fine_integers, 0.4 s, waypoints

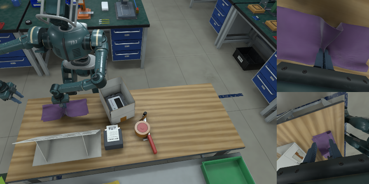R 425 -286 171, -5 32 -94, -99 -10 2, 37. L 379 -44 26, 0 0 -100, 20 -98 0, 3. Base. Camera 1103 461 1167, -61 4 -79, -1 100 5
42481,-28552,17115,-21537,19538,3839,3739,37940,-4439,2624,31236,3151,12,337,0,0,0

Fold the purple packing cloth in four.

42477,-28528,17053,-21554,19535,3701,3739,37927,-4436,4984,31224,3309,-27,0,-2,13,0
